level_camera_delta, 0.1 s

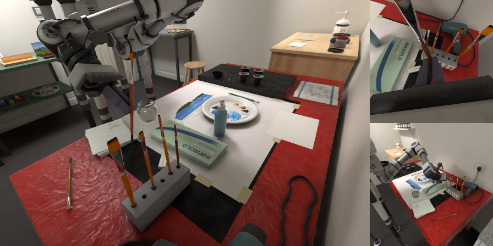R -145 200 365, 67 63 -38, -24 -31 -92, 7. Base. Camera 417, -2 56 83, 100 4 0

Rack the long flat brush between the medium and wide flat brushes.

R488528475517532488493
